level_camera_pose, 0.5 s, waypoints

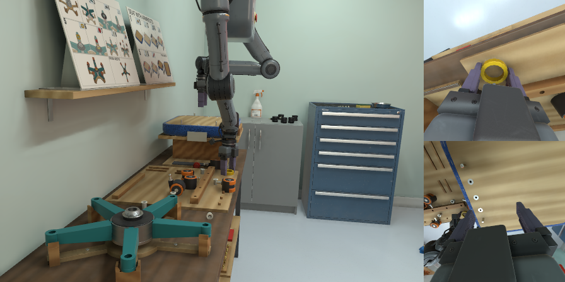R -44 162 1836, 0 100 0, 15 0 99, 94. L 87 450 1576, 0 100 0, -62 0 -79, 56. Base. Camera 474, 1 19 98, 100 -3 0
R489541709500600500515500599094 L522613644500600500438500421056 B500500500

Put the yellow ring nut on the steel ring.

L517605633500600500459500409046
